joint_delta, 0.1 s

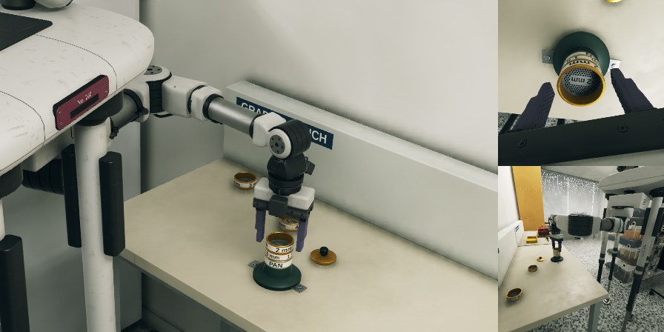R joints -4 91 89 117 88 91 67, 489 -354 91, 0 1 -100, 0 -100 -1, 73. Torso joints 621. Base. Camera -873 -732 978, 84 28 -46, 34 -94 5

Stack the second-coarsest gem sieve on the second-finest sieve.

R487517473495473516529500 B500500500
